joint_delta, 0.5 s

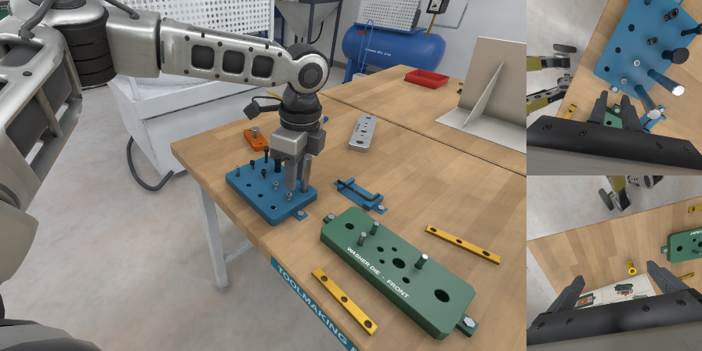R joints 119 81 -89 132 -67 108 -102, 280 -300 216, 1 -1 -100, 39 92 0, 110. L joints 107 37 -112 92 104 -78 -43, 484 176 101, 0 -2 -100, 100 -7 0, 24. Torso joints 402. Base. Head 29 39. Camera 115 42 426, 68 38 -63, 48 -87 0

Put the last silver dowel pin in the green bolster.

R499500500500499500500500 L490617488414478474307500
